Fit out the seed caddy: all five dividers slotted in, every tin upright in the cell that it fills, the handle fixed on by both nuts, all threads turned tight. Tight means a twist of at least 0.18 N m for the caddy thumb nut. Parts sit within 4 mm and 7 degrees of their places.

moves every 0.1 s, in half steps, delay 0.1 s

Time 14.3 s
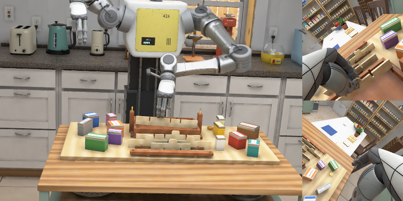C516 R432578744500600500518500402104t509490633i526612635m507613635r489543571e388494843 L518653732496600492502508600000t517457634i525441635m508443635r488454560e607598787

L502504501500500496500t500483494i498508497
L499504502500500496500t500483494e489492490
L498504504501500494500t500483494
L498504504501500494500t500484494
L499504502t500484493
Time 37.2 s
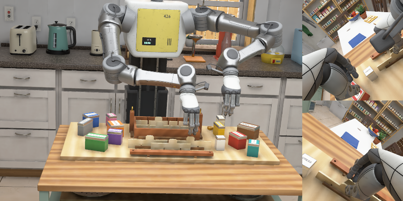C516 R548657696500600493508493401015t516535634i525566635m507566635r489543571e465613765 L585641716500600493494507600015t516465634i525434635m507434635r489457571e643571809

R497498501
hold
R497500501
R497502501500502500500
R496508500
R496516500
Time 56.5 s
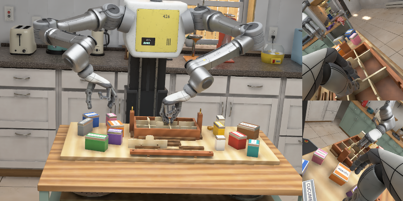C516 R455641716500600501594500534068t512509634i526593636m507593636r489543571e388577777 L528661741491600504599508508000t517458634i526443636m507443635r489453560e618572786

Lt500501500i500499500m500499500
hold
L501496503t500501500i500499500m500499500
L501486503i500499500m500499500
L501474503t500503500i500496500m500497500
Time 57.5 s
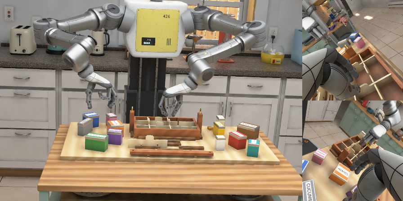C516 R455641716500600501594500534068t512509634i526593636m507593636r489543571e388577777 L528653739491600504599508512015t516466634i526434636m507435635r489456566e620569787

L485498465498464499500r500500503
L483498461498462499500r500500502
L483498461498460499500
L482498463497460501500
L484500464496460500500
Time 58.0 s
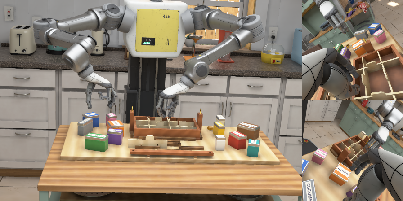C516 R455641716500600501594500534068t512509634i526593636m507593636r489543571e388577777 L524652730492600502592507539015t516465634i526434636m507434635r489457571e615564784

L485498462496460500500
L484498459498458499500
L482500459498458499500
L482500459496460498500
L484498459496460498500
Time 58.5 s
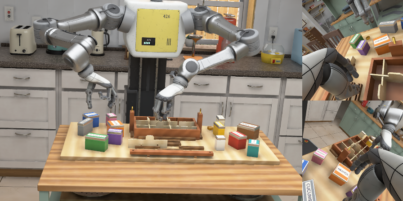C516 R455641716500600501594500534068t512509634i526593636m507593636r489543571e388577777 L519652719493600498570507571015t516465634i526434636m507434635r489456571e612580784

L483498461498460499500
L485500462498460499500
L485504462498460499500
L483506461496460498500e437524484
L481508460497460497500
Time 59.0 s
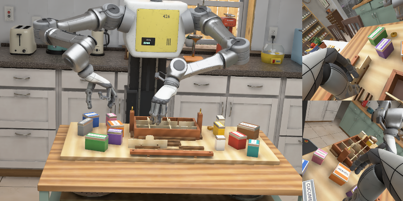C516 R455641716500600501594500534068t512509634i526593636m507593636r489543571e388577777 L514652707495600495541507591015t516465634i526434636m507434635r489456571e601590782

L482510459499460497500
L485514462499460497500
L485512465499462497500
L486510469499466497500e426502488
L490506478498476499500e443494489
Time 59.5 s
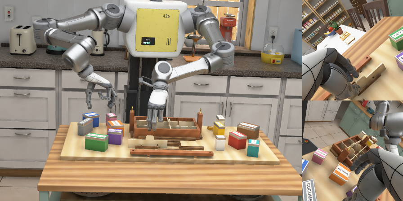C516 R455641716500600501594500534068t512509634i526593636m507593636r489543571e388577777 L509655697499600494510507599015t516465634i526434636m507434635r489456571e584594778

L497504488498486499500
L502500496498494499500
hold
hold
hold
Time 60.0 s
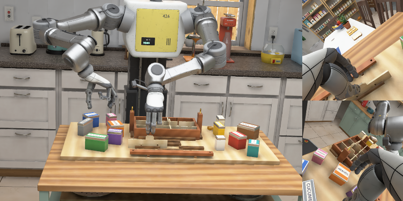C516 R455641716500600501594500534068t512509634i526593636m507593636r489543571e388577777 L508657693501600493495507600015t516465634i526434636m507434635r489456571e577593777

L501502503500498500500
L501506503
L501514503
L500520504
L502522505
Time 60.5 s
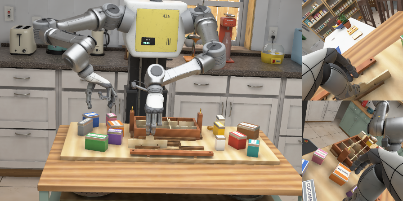C516 R455641716500600501594500534068t512509634i526593636m507593636r489543571e388577777 L508658692501600493494507600015t516465634i526434636m507434635r489456571e576594777

L503520503t500499500i500503499m500501500
L503514503t501495500i500507499m500504500
L501508503i500506500
L501502503500500500500t501496500i500504500m500505500
Lt501496500i500505500m500505500
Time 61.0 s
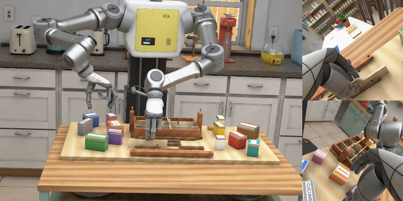C516 R455641716500600501594500534068t512509634i526593636m507593636r489543571e388577777 L508663693501600493494507600007t517461634i526439635m507437635r489456571e574597778

Lt501496500i500505500m500505500
Lt501496500i499503500m500505500
Lt500496499i499502499m500501499
L503496503t501489496i498505498m499503498r500500498
L503488503t502482493i498508496m499506496r500500497
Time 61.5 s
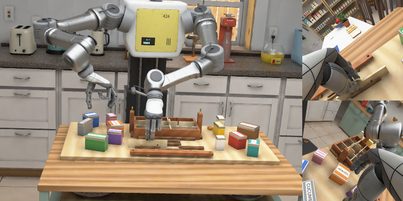C516 R455641716500600501594500534068t512509634i526593636m507593636r489543571e388577777 L507663693501600493494507600001t517459635i526442636m507442636r489456571e574597778

L503474503t502482493i498510496m499508496r500500497
L505450504500502500500t502482493i497511496m499509496r500500497
L507430510500508500500t501483493r500500497e522458486
L512420521500516500500t501483493r500500497e544452490
L520420529500524500500t501482493m500508496r500500497e558452494
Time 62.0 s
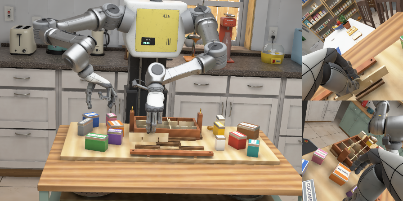C516 R455641716500600501594500534068t512509634i526593636m507593636r489543571e388577777 L508655693501600493496507600000t517457634i525442636m506443635r489456567e578593777

L524438538501532498500t501482493r500499497e567460502
L526458543501538498500t501482493r500499497e567466507
L529480547503540499500t501482493
L529492547503540499500t501482493i498510496m500507497r500499498
L529500547503540499500t501482493
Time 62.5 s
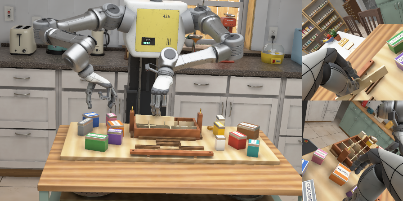C516 R455641716500600501594500534068t512509634i526593636m507593636r489543571e388577777 L514641702500600492524507597000t517458634i525443636m506443635r489455562e596583778

L529500547500540500500t501482493r500499499
L530500545500540500500t500482493m499507496r500499499
L530500545500540500500t500482493
L529500547501540498500t500482493
L529500547501540498500t500482493e541460517
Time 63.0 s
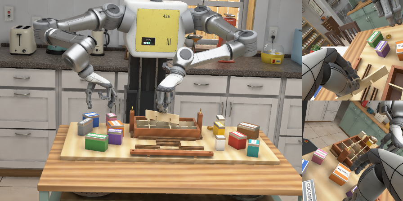C516 R455641716500600501594500534068t512509634i526593636m507593636r489543571e388577777 L521641713499600492557507582000t517458634i525443636m507443635r489454560e612579784

L529498547500540500500t500482493
L529498547502540501500t500482493
L529498547500540500500t500482493
L530498545501540498500t500482493
L529500547501540498500t500482493
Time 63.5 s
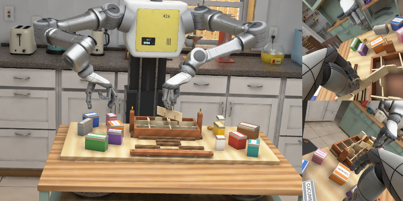C516 R455641716500600501594500534068t512509634i526593636m507593636r489543571e388577777 L528641725497600492582507557000t517458634i525443636m507443635r489454560e623569789

L529500547500540500500t500482493
L529508547500540500500t499482493
L530516545501538498500t499482493
L528526544501536498500t499482493
L524530540500534500500t499482493
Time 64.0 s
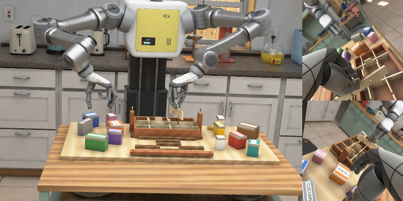C516 R455641716500600501594500534068t512509634i526593636m507593636r489543571e388577777 L535642735495600493596507528000t517458634i525443636m507443635r489454560e626556792

L519528531500526500500t499482493
L510518520500516500500t499482493
L506508511t499482493
Lt499482493
Lt499482493
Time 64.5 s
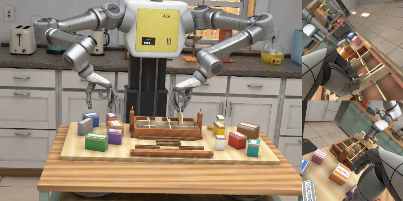C516 R455641716500600501594500534068t512509634i526593636m507593636r489543571e388577777 L539648742494600493600507505000t517458634i525443636m507443635r489454560e629561794

Lt498482493
Lt498482493
L501500503504502502500t498482493
L501502503505504503500t498482493
L501506503505504503500t498482493
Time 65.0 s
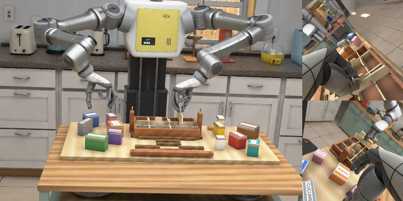C516 R455641716500600501594500534068t512509634i526593636m507593636r489543571e388577777 L539649742494600494600507505000t517458634i525443636m507443635r489454560e629562794

L501506503t498482493
L503508503t498482493e494506495
L503510503t498482493
L498510504t498482493
L497510503t497482493m500506497
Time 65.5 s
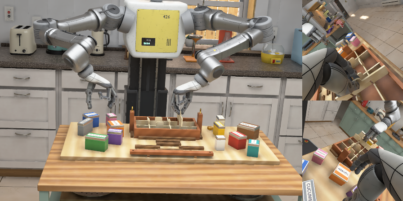C516 R455641716500600501594500534068t512509634i526593636m507593636r489543571e388577777 L539651742492600497600508504000t517458634i525443636m507443635r489454560e629564793

L498510504t497482493
L503508503t497483493
L504504506t497483493
L504502506t497483493
L503502503504500500500t497483493
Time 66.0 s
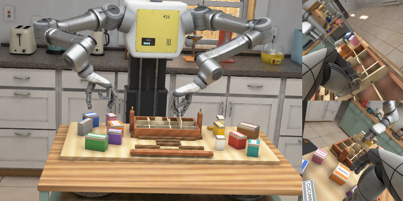C516 R455641716500600501594500534068t512509634i526593636m507593636r489543571e388577777 L539654742492600497600508504000t517458634i525443636m507443635r489454560e628566793

L503506499508500502500t497483493
L501506498508500502500t497482493
L498506499506500501500t497482494
L497506501504500500500t497483494i498509496
L502508501t497482493
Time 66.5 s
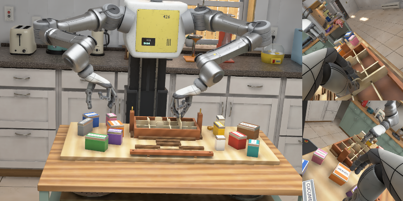C516 R455641716500600501594500534068t512509634i526593636m507593636r489543571e388577777 L539655742492600503600508504000t517458634i525443636m507443635r489454560e627569792

L504512502t497482493
L503516503t497483493
L501518503t496483493
L501520503t496483493
L501518503t496483493
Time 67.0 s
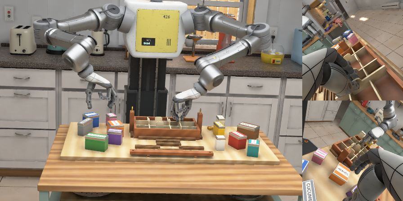C516 R455641716500600501594500534068t512509634i526593636m507593636r489543571e388577777 L539659742492600504600508504000t517458634i525443636m507443635r489454560e626572792

L501512503t496483493
L501506503t496483493
Lt496483493
Lt496483494
Lt496483494
Lt497487496i499507498m499505498
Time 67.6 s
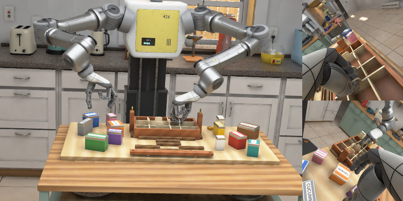C516 R455641716500600501594500534068t512509634i526593636m507593636r489543571e388577777 L539662742492600503600508504000t517458634i525443635m507443635r489454560e626574792

R506502505 L503498503t499496498i500502499m500502499
R510506507 Lt500500499i499500500m500499500
R519512511 Lt500501500i499499500
R526518516e510508493 L501496503m500499500
R536528523e512512492 L501490503t500501500i500499500m500499500
R543536526 L501480503t500502500i500497500m500497500
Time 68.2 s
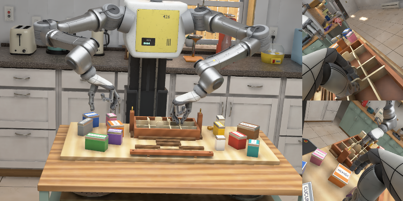C516 R459644718500600501594500534068t512509634i526593636m507593636r489543571e388578776 L539662742492600503600508504003t517460634i525441636m507441635r489454560e626574792

R547540528 L500466504t499506500i500493500m500493500r500501503
R542538528 L501450503t500502500i500497499m500498500r500501506e504468500
R537530524 L505434503500498500500t499504500i500496499m500496500r500503507e511458505
R529524518 L514424502500496500500t499505500i501494500m500494500r500502507e517452510
R518514513 L532428502500490500500t499509500i501491500m500490500r500501505
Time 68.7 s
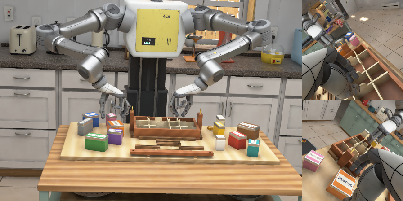C516 R469654723500600501594500534068t512509634i526593636m507593636r489543571e391584775 L539652742492600503600508505011t516464634i525436635m507437635r489455565e628567792

R511510510 L552436502499482497500t498511500i500489500m500489500
R506502505 L572452502499476497500t498511500i500489500m500489500r500500502
L585468502501472498500t498511500i500489500m499489500e547466550
L592486501501468498500t498511500i500489500m499489500e543468551
L592494501499468497500t498511500i500489500m500489500
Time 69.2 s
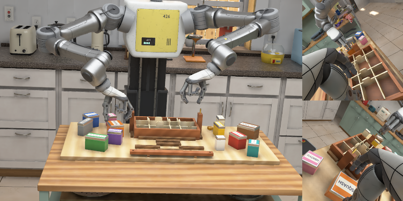C516 R472656725500600501594500534068t512509634i526593636m507593636r489543571e392586775 L554637741493600501597506522042t514479634i526421635m507421635r489457571e638554802

L592498501500468496500t498510499i500490500m500490500
L594498502500468496500
L594502502500468496500t500503500e528486544
L592508501500468496500e524486540
L592518501500468496500e518492533
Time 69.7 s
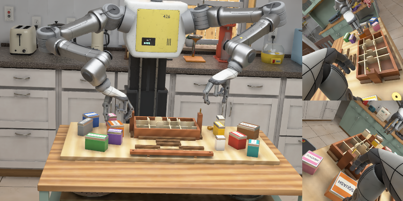C516 R472656725500600501594500534068t512509634i526593636m507593636r489543571e392586775 L579637741496600500587504549068t512492633i526408635m507407635r489457571e648548817

L592534501502468496500
L593550499502468496500
L590562500500468496500
L581560500499472497500
L565552502499476497500
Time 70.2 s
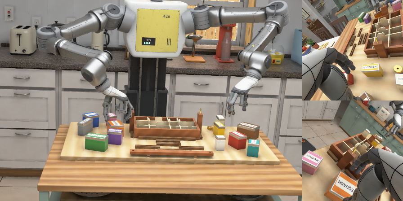C516 R472656725500600501594500534068t512509634i526593636m507593636r489543571e392586775 L603647740499600500569501572068t512492634i526407635m507407635r489457571e653550825

L547536502499482497500
L528522502499490497500
L511508501
L501502503500498500500
hold
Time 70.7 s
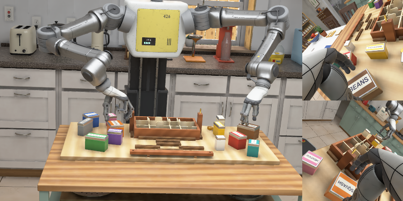C516 R472656725500600501594500534068t512509634i526593636m507593636r489543571e392586775 L614656740500600500559500581068t512492634i526407635m507407635r489457571e655555827

hold
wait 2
L497498501
R497498503
hold
L497498503
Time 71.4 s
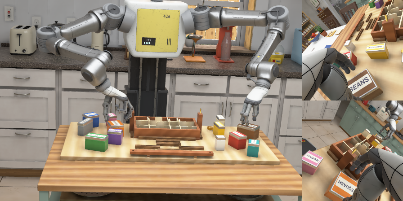C516 R472656725500600501594500534068t512509634i526593636m507593636r489543571e392585775 L614656740500600500558500581068t512492634i526407635m507407635r489457571e655555827

hold
hold
R499502502498498499500
R498508504
R498516504
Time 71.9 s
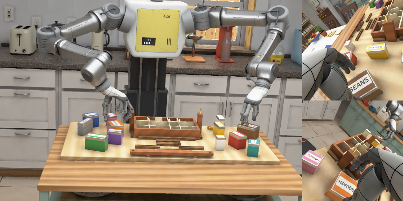C516 R472657725500600500594500535068t512509634i526593636m507593636r489543571e392586775 L614656740500600500558500581068t512492634i526407635m507407635r489457571e655555827

R498520504
R499524502
R499522502t500503500i500499500m500498500
R501516503t501506500i500495500m500495500
R501510503t501509500i500492500m500491500
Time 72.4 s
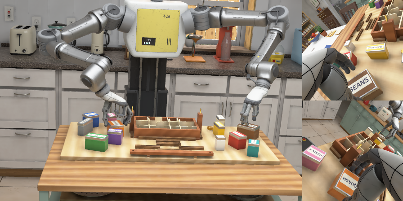C516 R471662725500600500594500535067t512509634i526593636m507593636r489543571e392589776 L614656740500600500558500581068t512492634i526407635m507407635r489457571e655555827

Rt502510500i500490500m500490500
Rt500498500i500489500m500489500
Rt500502500i500499500m500498500
Rt501512499i499498500m500497499r500500498
Rt502523497i499498499m499497498r500500497
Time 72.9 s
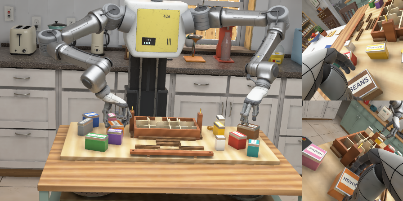C516 R472663725500600500594500535056t512512634i526583636m507583636r489543571e393590776 L614656740500600500558500581068t512492634i526407635m507407635r489457571e655555827

R499496502t502522497i499494499m499493498
R499488502t502520497i499489498m499489497r500500497
R499474502t501519497m500487497r500500497
R499450502t501519497m500488497r500500497
R501430503t501519497r500501497e494462493
